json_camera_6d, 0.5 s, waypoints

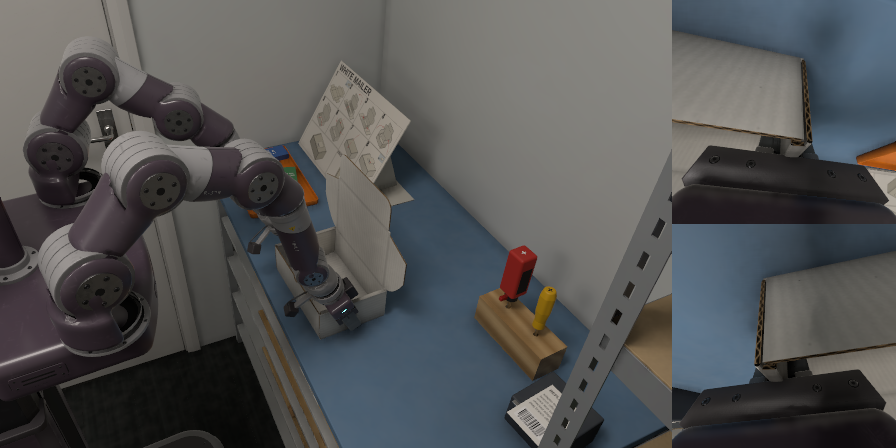R 33 210 1232, 37 59 72, -46 -56 69, 14. L -79 77 1398, 35 60 72, -46 -56 69, 14. Base. Camera 956, 1 -78 -63
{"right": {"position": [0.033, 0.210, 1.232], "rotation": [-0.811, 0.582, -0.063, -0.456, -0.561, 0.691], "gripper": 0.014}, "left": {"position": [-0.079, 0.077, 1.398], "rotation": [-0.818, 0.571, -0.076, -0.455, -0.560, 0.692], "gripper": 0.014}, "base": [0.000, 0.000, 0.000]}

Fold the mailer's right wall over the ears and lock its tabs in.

{"right": {"position": [0.032, 0.220, 1.241], "rotation": [-0.800, 0.598, -0.056, -0.464, -0.555, 0.690], "gripper": 0.029}, "left": {"position": [-0.079, 0.085, 1.407], "rotation": [-0.811, 0.581, -0.060, -0.455, -0.563, 0.690], "gripper": 0.029}, "base": [0.000, 0.000, 0.000]}
